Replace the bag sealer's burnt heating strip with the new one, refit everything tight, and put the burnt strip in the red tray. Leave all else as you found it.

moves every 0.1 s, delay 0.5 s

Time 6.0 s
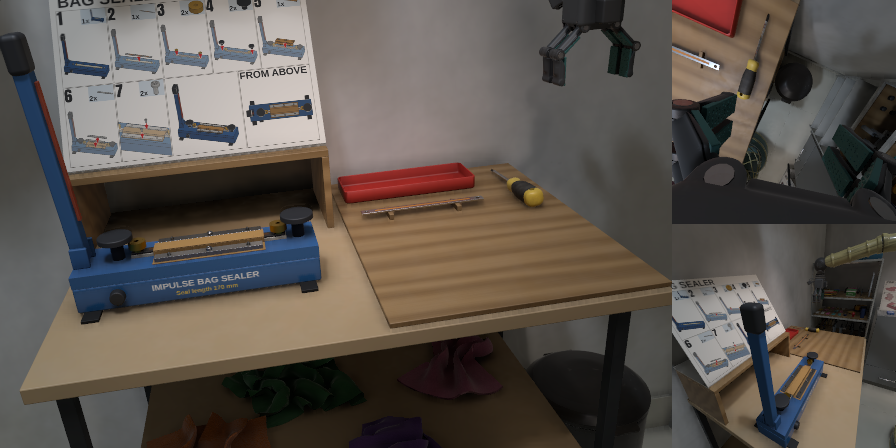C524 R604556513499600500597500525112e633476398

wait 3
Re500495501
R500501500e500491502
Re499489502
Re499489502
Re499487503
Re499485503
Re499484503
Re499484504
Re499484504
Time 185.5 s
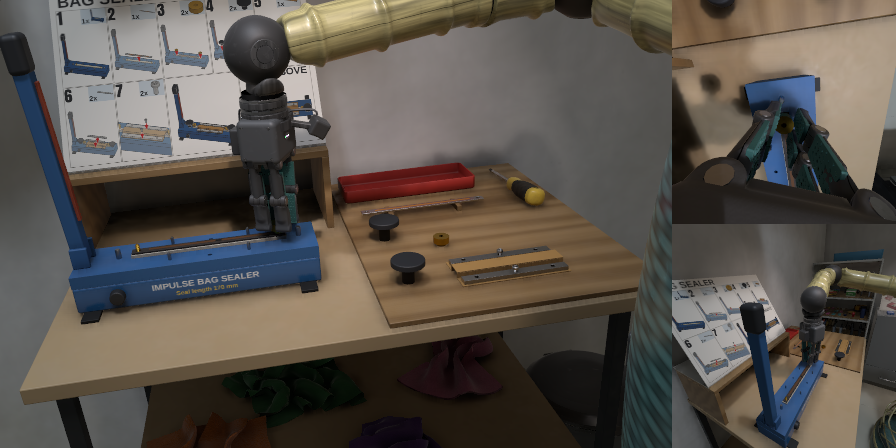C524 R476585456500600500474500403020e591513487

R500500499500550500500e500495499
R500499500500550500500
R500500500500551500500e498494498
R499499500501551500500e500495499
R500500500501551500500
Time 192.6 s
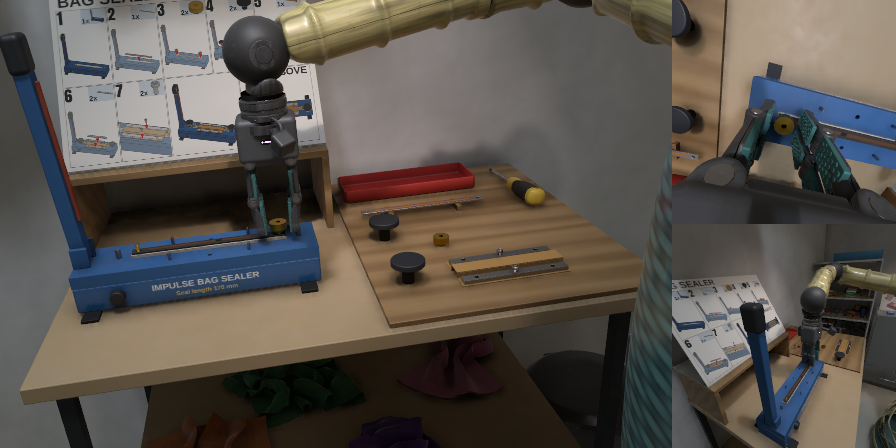C524 R476585456500600500400500499033e590509486

R500500500500551500500e499493498
R499499500500550500500
R499500499500550500500e498491497
R500499499501551500500e499491497
R500500500501551500500
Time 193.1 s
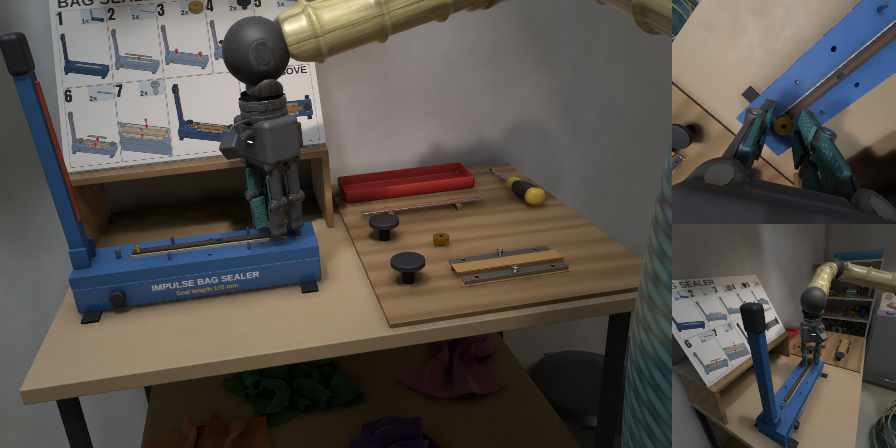C524 R475585456500600500443500582033e590505485

R500500500500551500500e498489496
R500499500500550501500e500492497
R501500500500550501500e499492497
R500500499500551500500
R499499499500550500500e497488495
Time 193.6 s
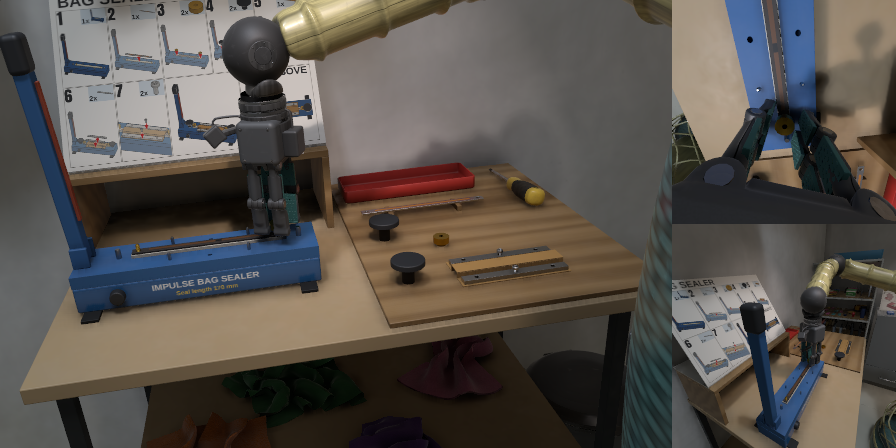C524 R475585456500600500535500594033e589500484

R499499499500550500500
R500500500500550500500e498488495
R500499501501551500500e498488495
R500500500501551501500
R500499499500543501467e498487493
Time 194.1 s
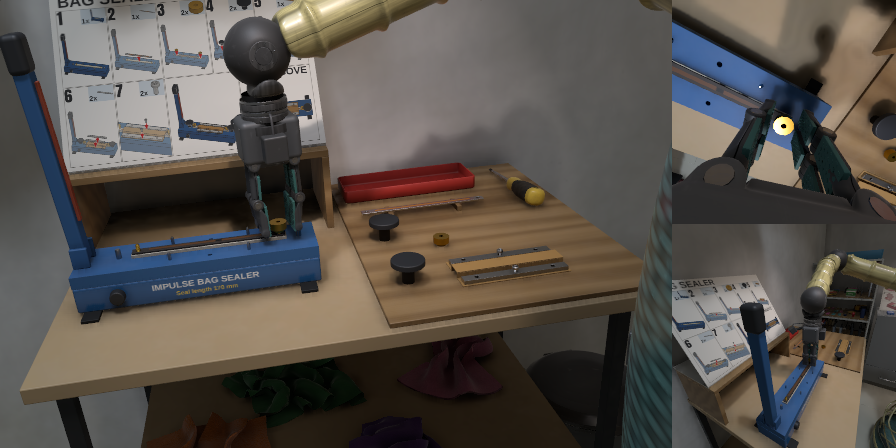C524 R476585456500600500597500523033e588494481

R500499499500507500500
R500500500500469500500e504511506
R500500500500452500500
R500500500500449499500e503515507
R500500500500449499500
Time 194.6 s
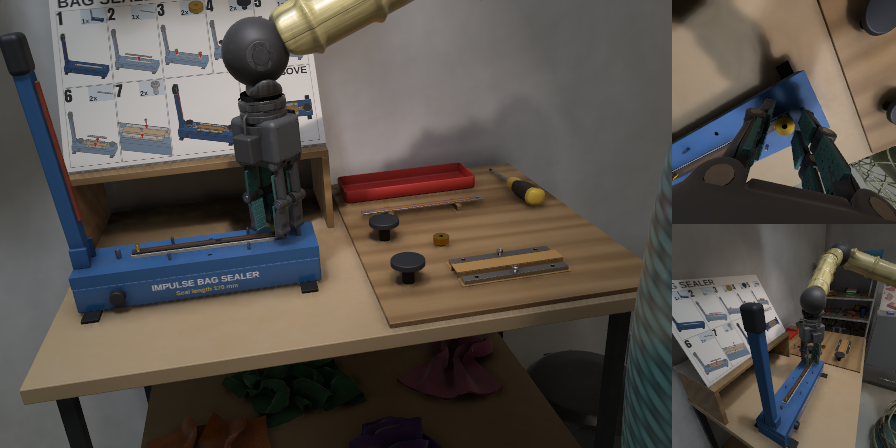C524 R475585456500600500574500433033e586486478

R500500500500449500500e502514506
R500500500500449500500e503516507
R499500500499449499500
R499500500500450499500e501511504
R499500500500450500500e502513505
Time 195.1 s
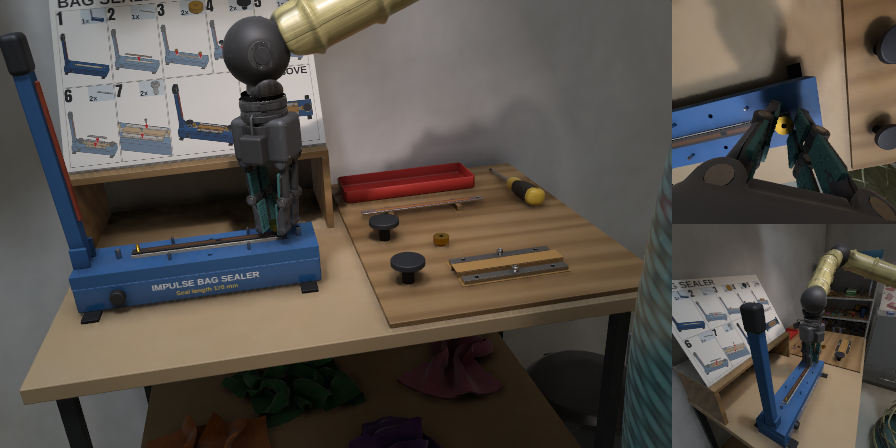C524 R475585456500600500596500472021e587490480

R500500500500449500500e502512504
R500500500500449500500e501510503
R499500499500449500500e500510503
R499500499500449500500e500510503
R500500499500450499500e501510503
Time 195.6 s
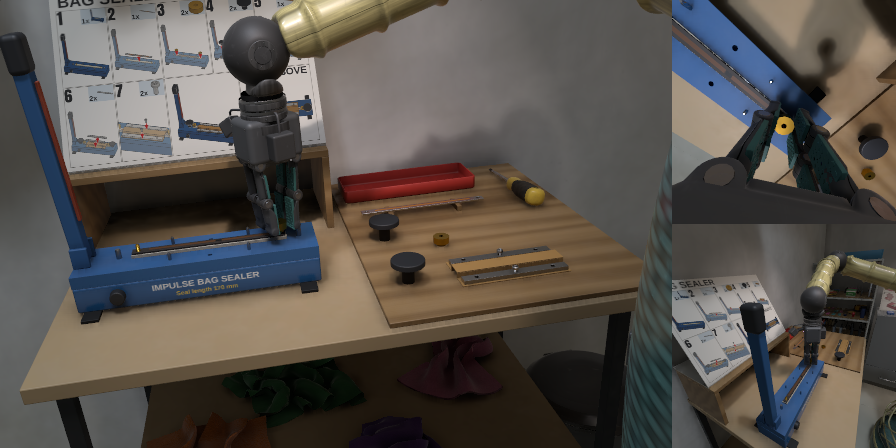C524 R476585456500600500577500563021e589497483

R500500499500450499500
R500500499500449499500e501509503
R500500499500449499500
R500500499500449499500e499509502
R500500499500450499500
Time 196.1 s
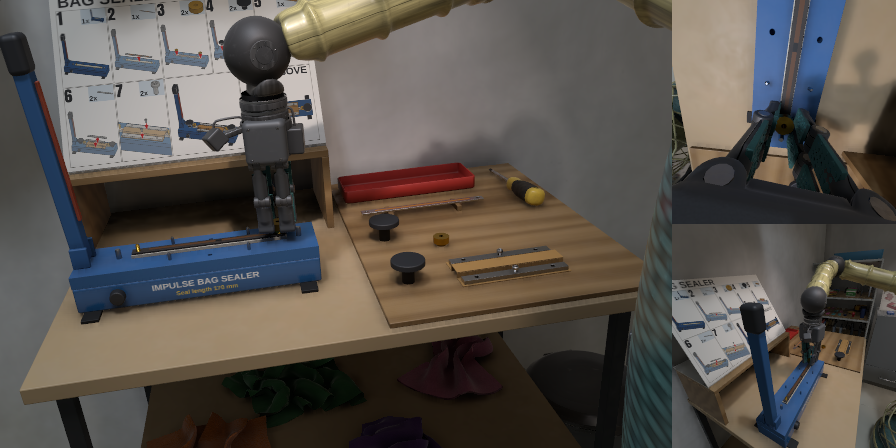C524 R476585456500600500491500600021e590503485

R500500499499450499500e500509502
R500500499500449499500e499510502
R500500499500449499500
R500500499500449499500e498507501
R500500499500449499500
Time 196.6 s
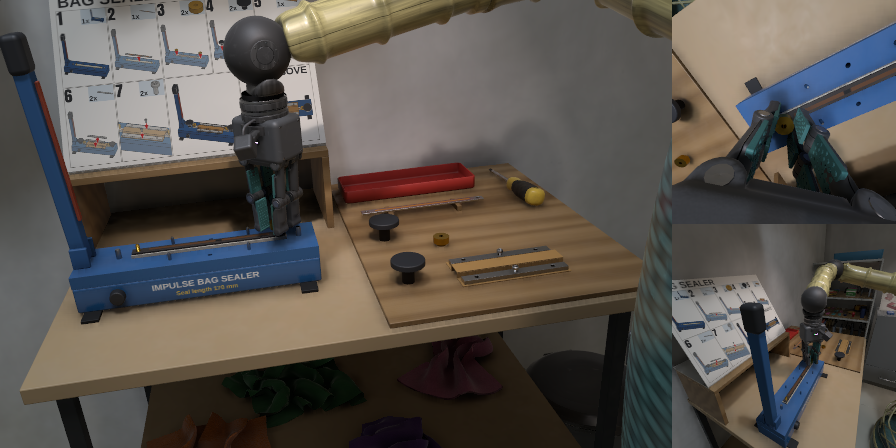C524 R476585456499600500413499548021e590507486

R500500499500449499500e498507501
R500500499501450499500e497508501
R500500499501453499500
R500500499500471499500e498503500
R500500499500490499500
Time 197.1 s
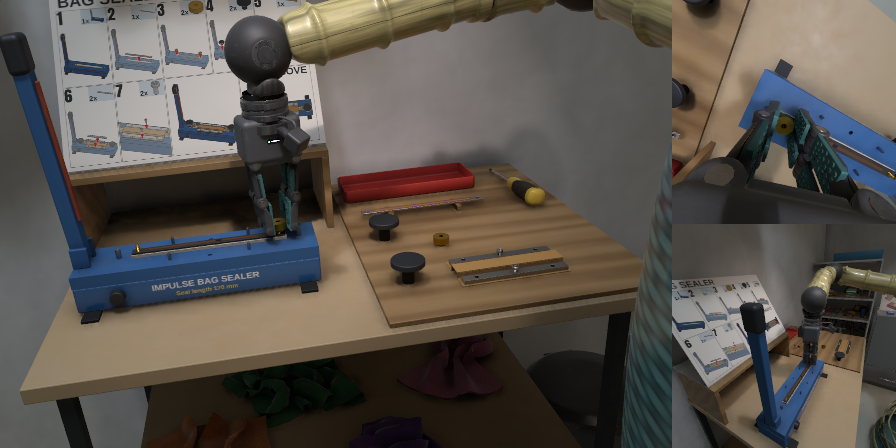C524 R476585456499600500411499455021e591512487

hold
hold
R500500499501522500512e500499500
R500500499501544500500
R500500499500551500500e498492498
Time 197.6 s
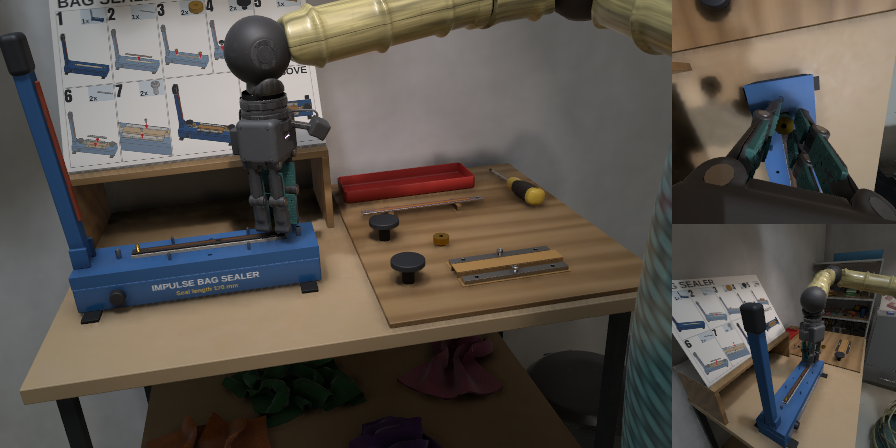C524 R476585456500600499472499404021e591514488

R499499499500550500500e500494499
R500500500500550500500e499495499
R500500500500551500500
R500499500501550500500e499493498
R500499499501550500500
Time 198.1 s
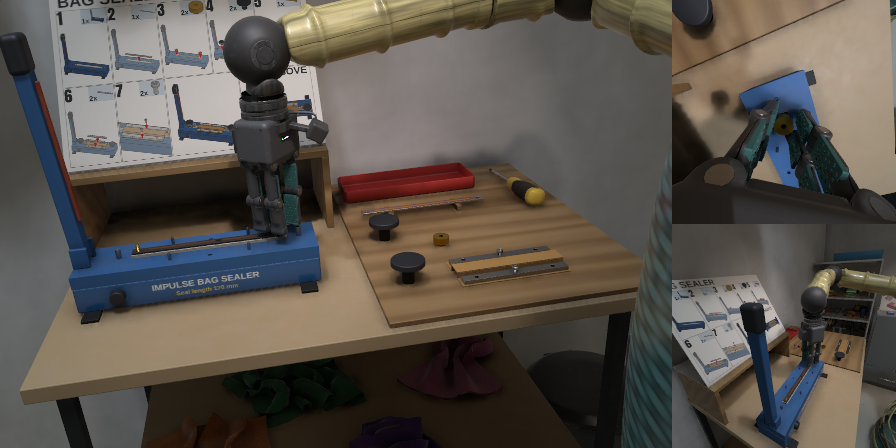C524 R476585456500600500444500417033e591513487

R500500500500551501500e499493498
R500499500500551501500e501494499
R500500500500550500500
R500500500500551500500e500492498
R499499500500551500500
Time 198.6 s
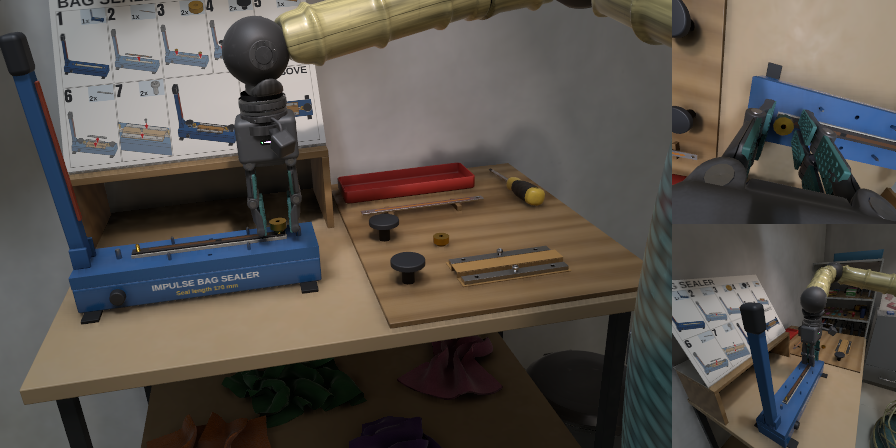C524 R475585456500600500400500498033e590510487

R500500500500551500500e500492498
R500499500501550500500e499493498
R500500499501550500500
R500500499500551501500e499491497
R500499499500551501500
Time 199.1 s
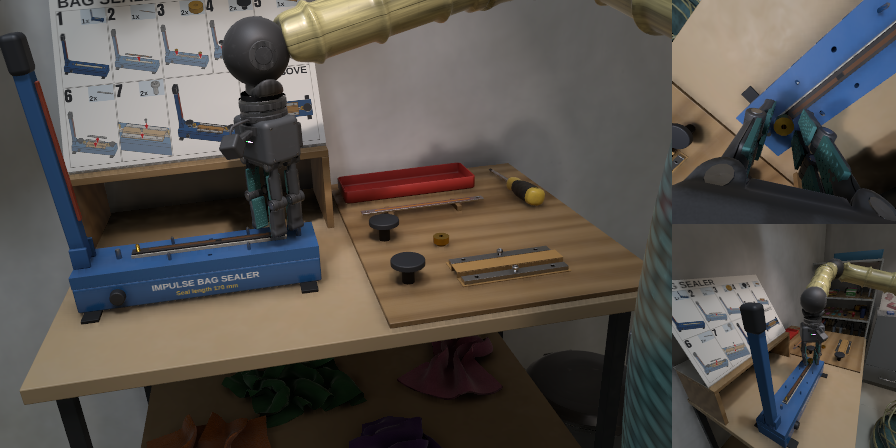C524 R475585456500600500443500582033e590505485

R500500500500550500500e497490496
R499499500500550500500e499492497
R500500500500550500500
R500500500500550500500e498487495
R500499500501550500500e498490496
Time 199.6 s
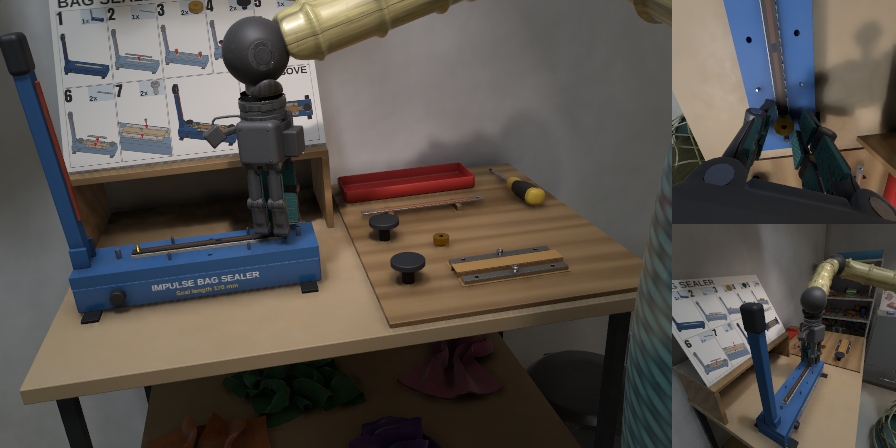C524 R475585456500600500536500593033e589500484

R500500499501551500500
R500500499500550501500e498486494
R499499500500550501500e499489495
R500500500500550500500e497489495
R500500500500544500467
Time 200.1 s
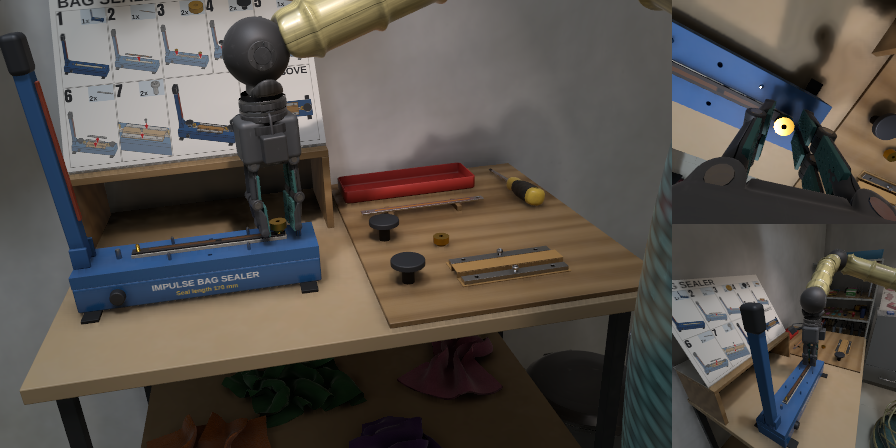C524 R475585456500600500597500523033e588494481

R500499499500507500500e500497499
R500499499500469500500e503510505
R500500500500452500500e504515507
R500499500500449500500
R500499500500448500500e504513506
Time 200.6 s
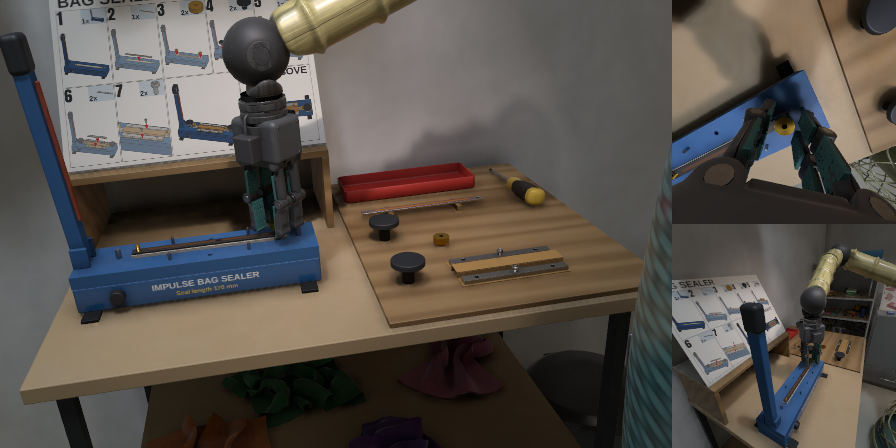C524 R475585456500600500574500433033e587487478

R500498500500448500500e504515507
R500497500500450499500e503513506
R499497500500450499500
R499497500500449500500e502511504
R499497500500450500500
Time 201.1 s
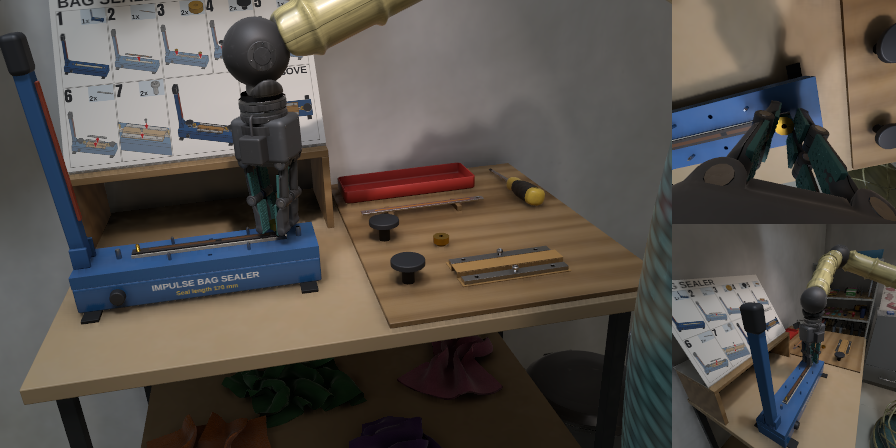C524 R475585456500600500596500471020e587490480

R500497500500450500500e503511504
R499497500500449500500
R499497500500450499500e501509503
R499497499500450499500e500510503
R499497499500449500500
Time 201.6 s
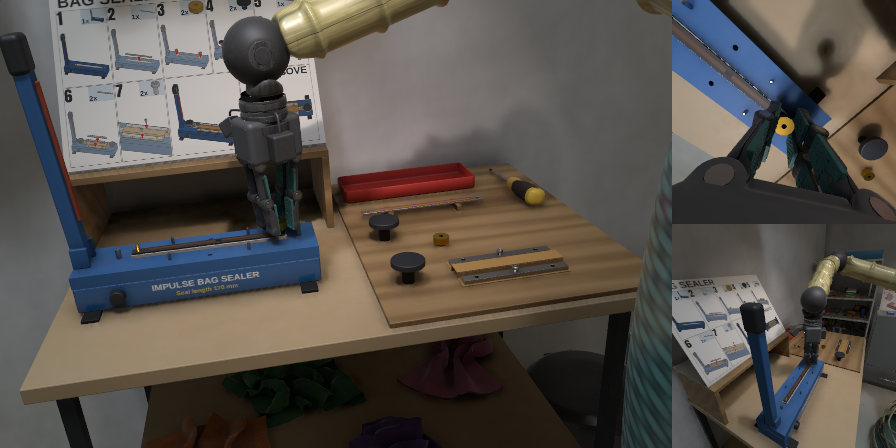C524 R476585456500600500577500564020e589497483

R500497499500450500500e503508503
R500497499500450500500
R500497499499449500500e501508502
R500497499500449499500e501511503
R500497499500449499500
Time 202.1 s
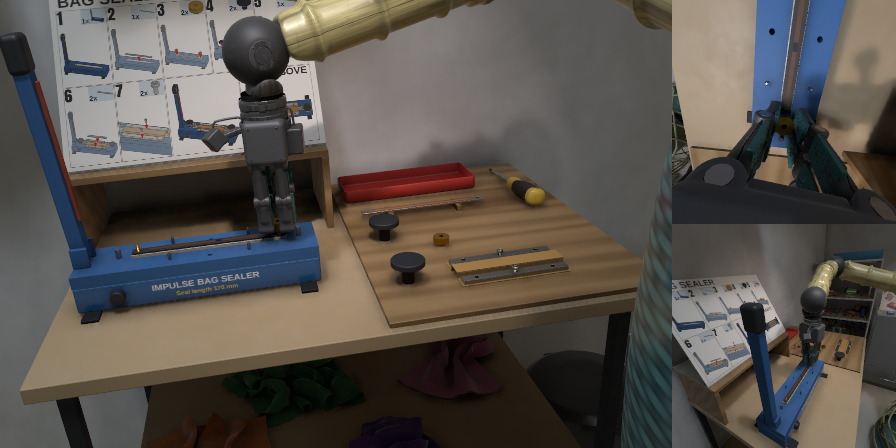C524 R476585456500600500491500600020e590503485

R500497499499450499500e501506502
R500497499499450499500
R500497499499450499500e499506501
R500497499500449500500e499508501
R500499499500450500500e502508502
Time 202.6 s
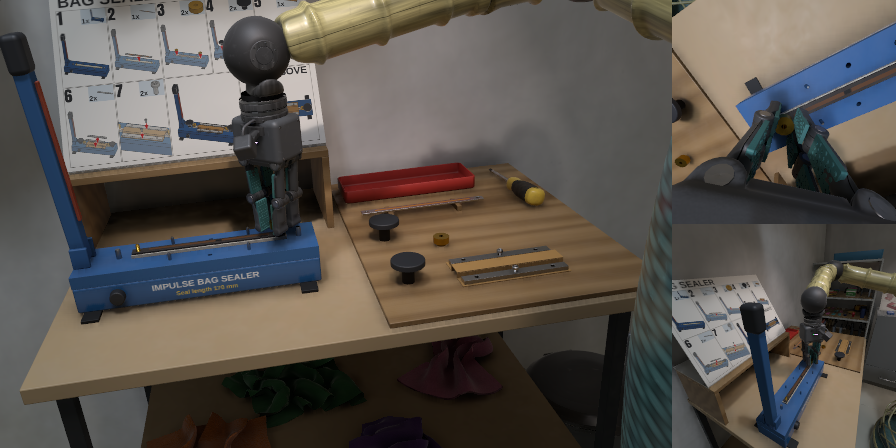C524 R476585456500600500412500548020e590508486

R500500499500449499500e501508502
R500500499500449499500
R500500499500452500500e500506501
R500500499500471500500
hold
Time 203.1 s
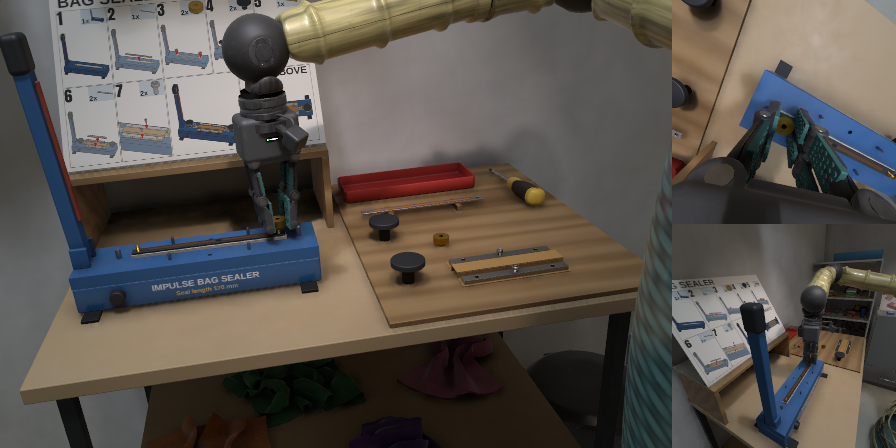C524 R476584456500600500410500456020e591511487

hold
hold
R500495499
R501490499499501500500
R504484500500509500500
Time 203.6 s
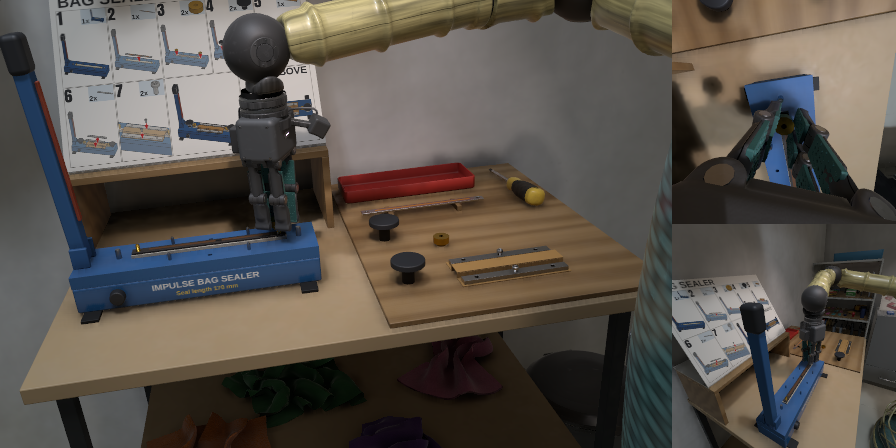C524 R476584456500600500473500404020e591515488

R508480501500519500500e510491500
R515479500500531500500e514490500
R520481501500541500500e519487500
R522485501500546500500e521487500
R522490500500548500500e522489500
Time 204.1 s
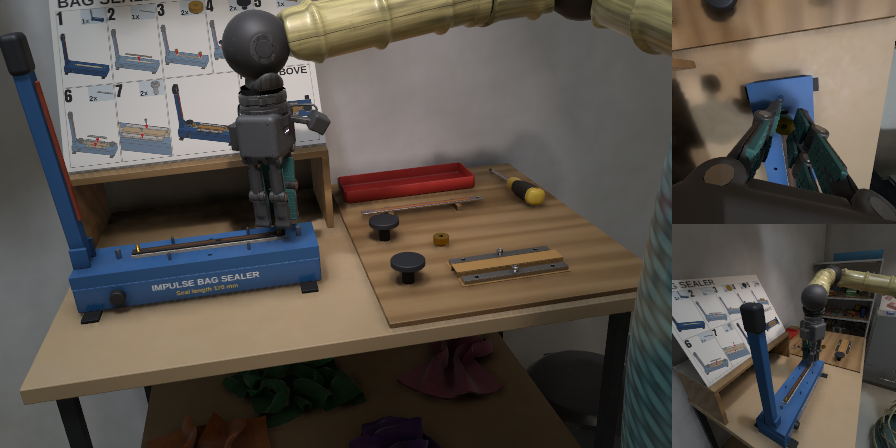C524 R476583456500600500473500404020e591514488

R522495500500549500500e521492500
R522498501500549500500e521494500
R522502501500548500500e521495500
R522507501500548500500e521497500
R522515501499549500500e520500500
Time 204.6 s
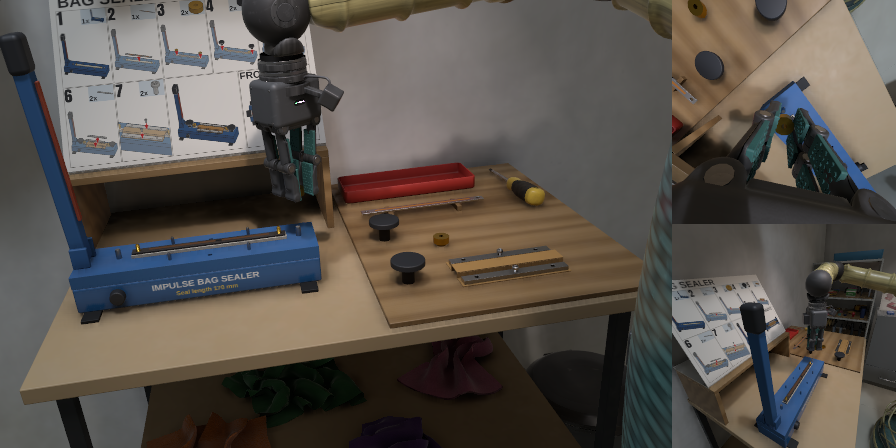C524 R484572456499600500421500438020e600507488

R522522501499549500500e519505501
R522527501500549500500e518506501
R523530501500549499500e517507501
R522531500500549500500e517509501
R521531500501547500500e518510502
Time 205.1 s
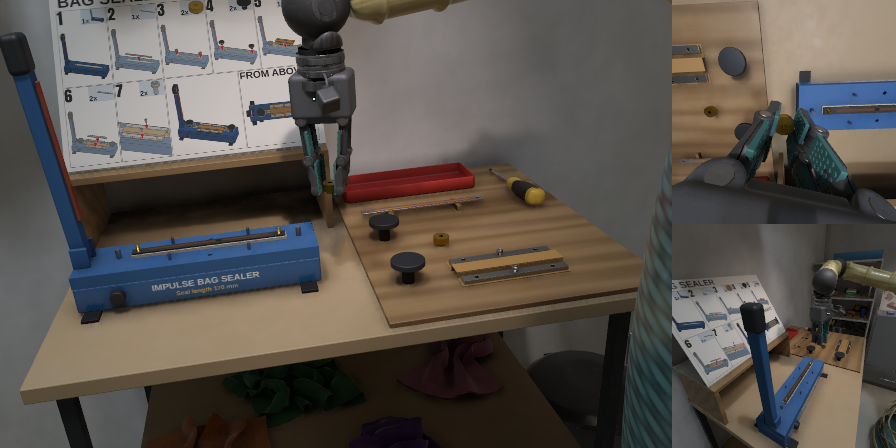C524 R497573457499600500404499527020e613504488

R517527501501539500500e514510502
R513523500500528500500e509509501
R507519499500516500500
R503513500500506500500
R500508500500502500500
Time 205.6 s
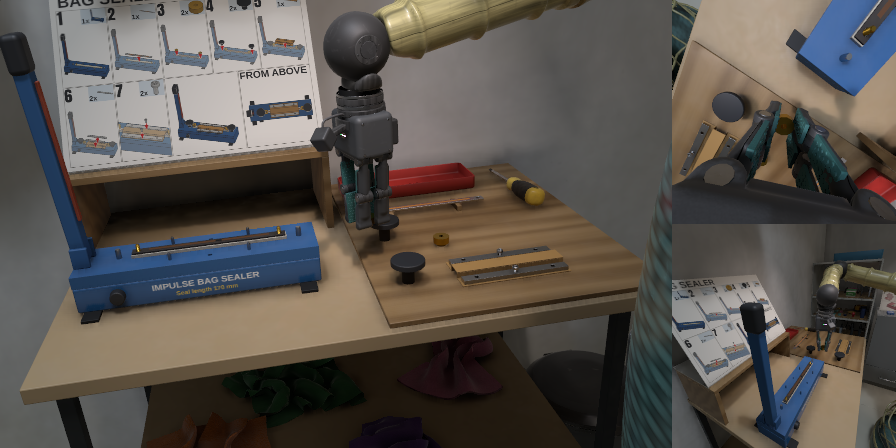C524 R509588458500600500465500594020e623508489

R500505499
R500502499
hold
hold
R500502500500500500515
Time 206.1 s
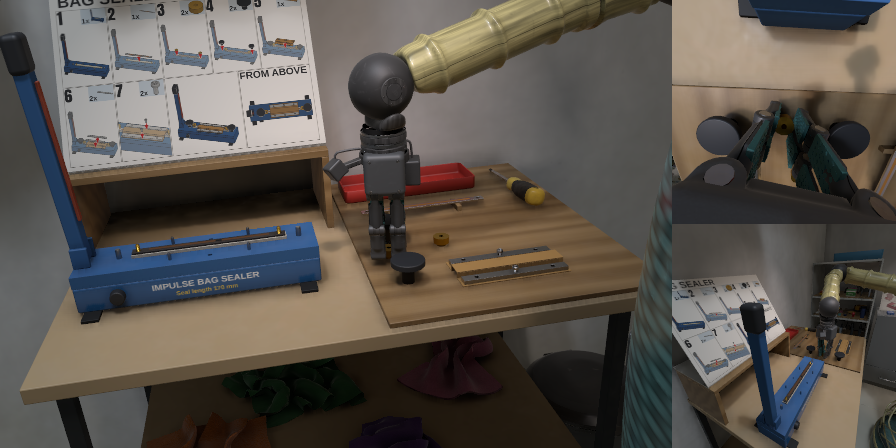C524 R515600458500600500510500599020e627512489

hold
hold
hold
R500497499
R500492499
R496485499
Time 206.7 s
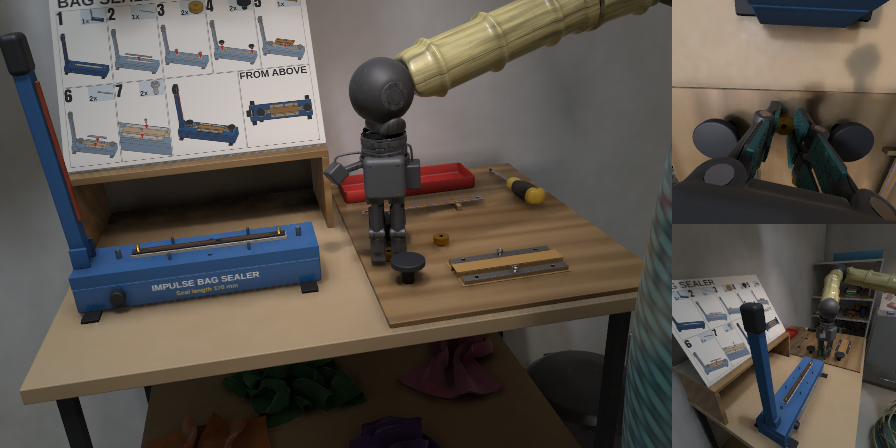C524 R515601458500600500511500599020e627512489

R488477499500499500500e492492499
R477469498500497500500e482489499
R465464496500495499500e467481497
R457463496500495499500e460479496
R454462496500495500500e459481494
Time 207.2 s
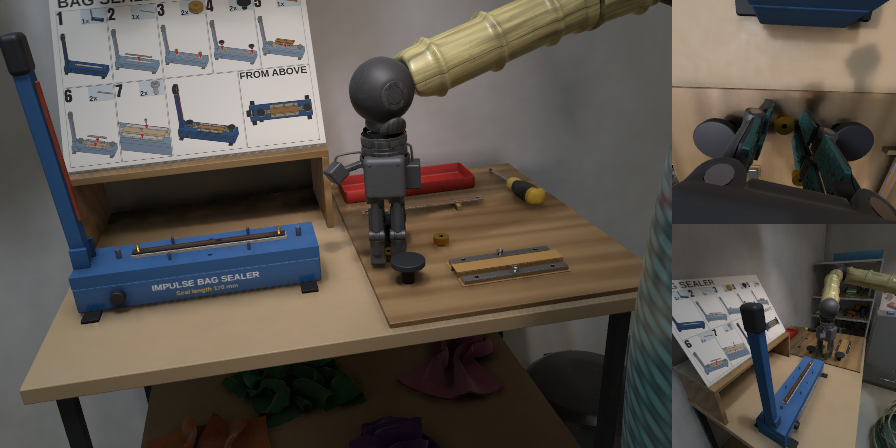C524 R515600458500600500511500599035e627512489

R452467496500494501500e457484493
R449475495500494500500e453488492
R445484495500494500500e448491490
R442493495501494500500e446497489
R443499495501493501500e446502488
